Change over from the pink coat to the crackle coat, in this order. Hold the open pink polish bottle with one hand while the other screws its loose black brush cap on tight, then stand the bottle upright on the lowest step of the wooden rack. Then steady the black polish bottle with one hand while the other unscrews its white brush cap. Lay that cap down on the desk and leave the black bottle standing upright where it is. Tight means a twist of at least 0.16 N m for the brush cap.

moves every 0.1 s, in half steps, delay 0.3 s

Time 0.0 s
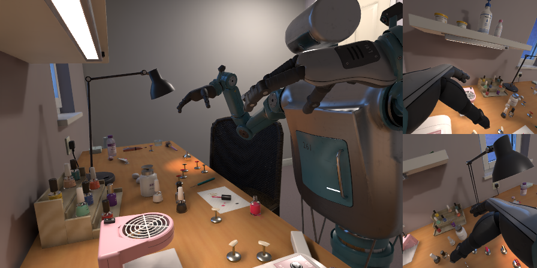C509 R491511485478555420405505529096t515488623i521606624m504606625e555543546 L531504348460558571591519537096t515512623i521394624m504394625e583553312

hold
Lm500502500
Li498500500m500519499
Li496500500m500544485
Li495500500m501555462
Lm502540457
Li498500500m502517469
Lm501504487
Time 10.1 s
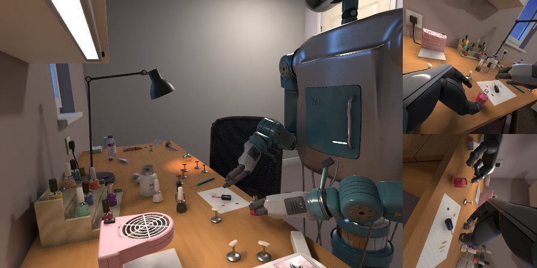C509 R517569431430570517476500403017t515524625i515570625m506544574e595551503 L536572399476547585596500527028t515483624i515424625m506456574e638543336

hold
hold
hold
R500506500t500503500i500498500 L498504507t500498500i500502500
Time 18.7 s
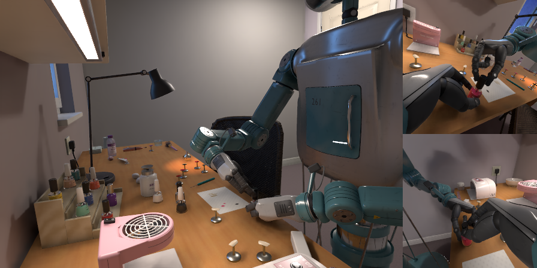C509 R531566410569571487485497401002t515535624i516561625m507545563e548541491 L533577407476547585596500527012t515472624i516435625m506455562e634547344

Re461460528
Re461458523
Re463456519
Re468458515
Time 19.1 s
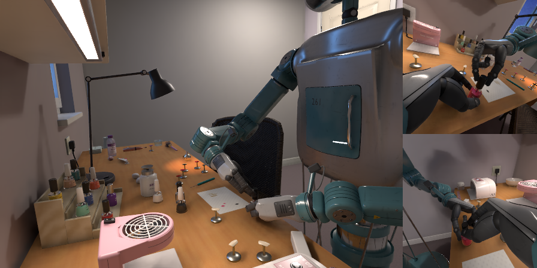C509 R531567410569571488485497401002t515535624i516561625m507545563e540533499 L533577407476547585596500527012t515472624i516435625m506455562e634547344

R500500500500510500500e484474522
R501500502500520500500e503490531
R502502506500532500500
R502502506500542500500
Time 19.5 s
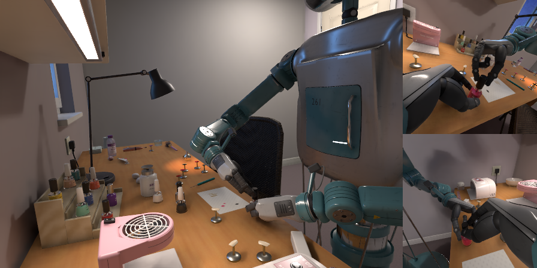C509 R531567410569571487485497401002t515535624i516561625m507545563e532524503 L533577407476547585596500527012t515472624i516435625m506455562e634547344

R504504507500552500500
R507504508500558500500
R508502506498556501500 Li502514496
R511500504497552500500e560536536
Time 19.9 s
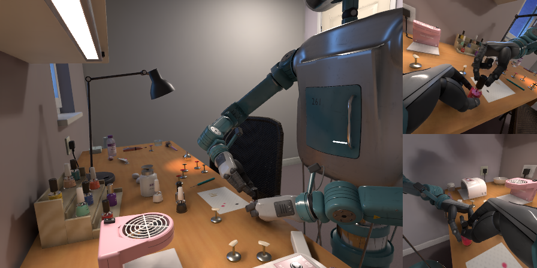C509 R531567410565571473464497407002t515535624i516561625m507545563e534523512 L533577407476547585596500527012t515472624i516435625m506455562e634547344

R510502502497552500500e591568520
R510502502500558500500
R508502503500562500500
R505504503500564500500
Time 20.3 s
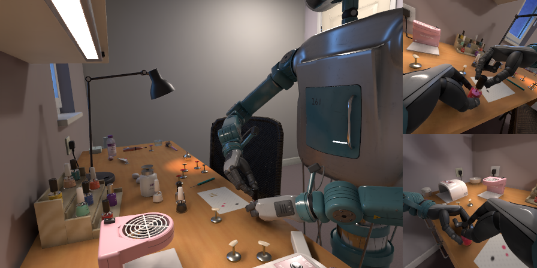C509 R532567411549571450431497428002t515535624i516561625m507545563e542525522 L533577407477547585596500526012t515472624i516435625m506455562e634547344

R507504502500564500500
R507504502500564500500
R506504500500564500500
R506504500502564499500e633526409
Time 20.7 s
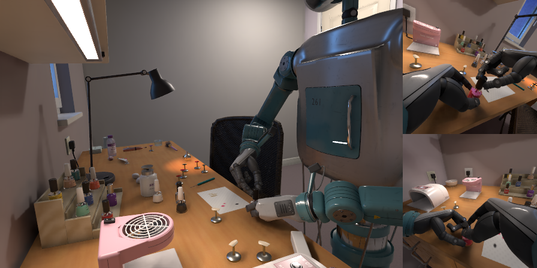C509 R533567410524571433407496463002t515535624i516561625m507545563e567541521 L533577407477547585596500526012t515472624i516435625m506455562e634547344

R506504500503552500500e591512427
hold
R498504501500508500500
hold
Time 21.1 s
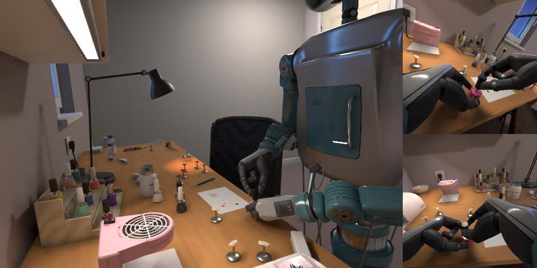C509 R534566410493570429400497507002t515535624i516561625m507545563e596550506 L533577407477547585596500526012t515472624i516435625m506455562e634547344

R498502501
R498502501502502499500t501506498i501494498 Lt502481495i502519494m500500501
R496500501502500496500t500501500i500499500 Lt502479493i503522492
R494500500502498496500t500499500i500501500 Lt503478493
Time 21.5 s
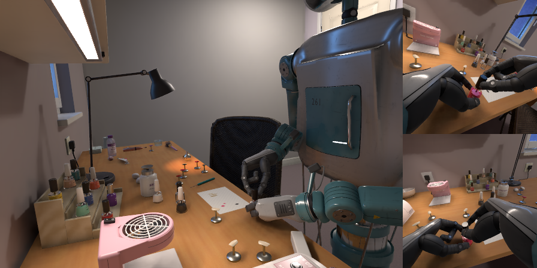C509 R534567410485570430402496518002t515535624i516561625m507545563e601551502 L533577407476547585596500526012t515472624i516435625m506455562e634547344

R493498498502496496500t500498500i500501500
R493498498506488498500t500498500i500502500 Lt502479493i504523492
R493498498513474497500t500498500i500503500
R493496495523454499500t500497500
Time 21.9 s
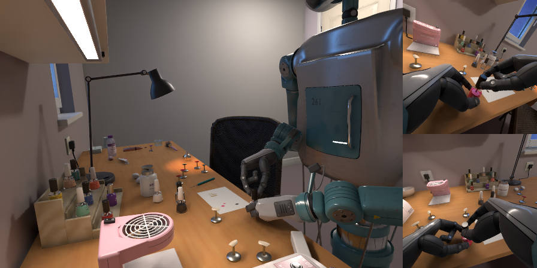C509 R533566410486571431402498517004t515534624i515562625m507545563e600551502 L533577407476547585596500527011t516471624i515435625m506455563e634547344

R492494491535430501500i500501500
R492494491543414508500
R494496490544410515500t500498500m500499502
R497496490541408523500m500499505
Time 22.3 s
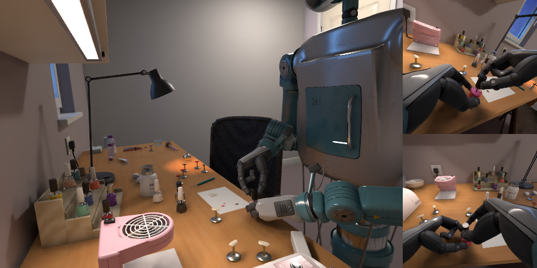C509 R533566410500578437400499498009t515531624i515565625m507545563e587551505 L533577407476547585596500527011t516471624i515435625m506455563e634547344

R501496492536408527500
R503496492532408534500m500500502
R506498492524408537500i500501500m500500502
R508498493515408532500t501499500m500500502
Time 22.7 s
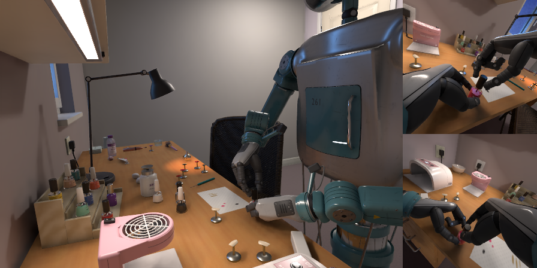C509 R532566409520594472421499439011t514529624i515565625m507544565e557543506 L533577407476547585596500527011t516471624i515435625m506455563e634547344

R503500497505404522500
R500500500501400510500m500500502
R500500500500400503500m500500502
R500498497500398500500m500500502
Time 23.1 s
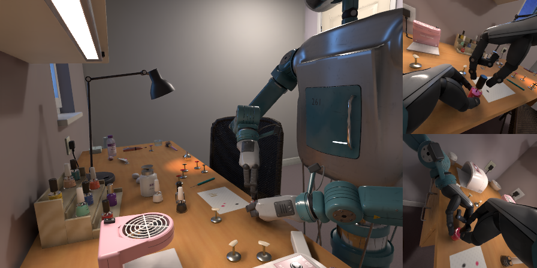C509 R533566409504600499477500403012t515528624i516566625m507544568e540532504 L533577407476547585596500527011t516471624i515436625m506455563e634547344

R500498497499398498500m500500502
R502500499499398498500m499500502
R503500500500398500500m499500502
R504500499500398500500m500500502 Lt500479493
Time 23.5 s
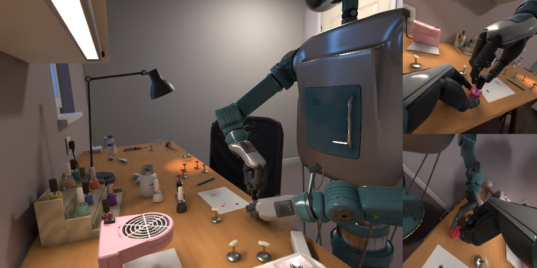C509 R532566409499600501549501413012t515527624i516566625m507544570e529522498 L533577407476547585596500527011t516471624i515436625m506455563e634547344

R502500499500398500500m500500502
R502500499500398500500
R502500499500398500500m500500501e494452413
R502500499500406500500e491440426
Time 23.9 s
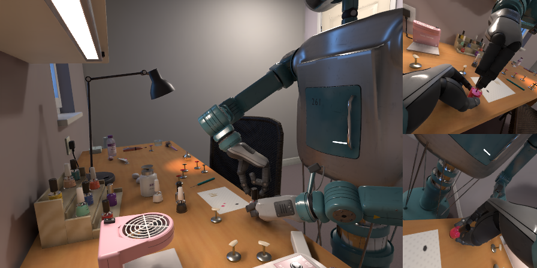C509 R533566409500600500595500469012t515527624i516566625m506544573e525517481 L533577407476547585596500527011t516471624i515436625m506455563e634547344

R498500501500424503500
R500500503501448502500
R500500500500476500500
hold
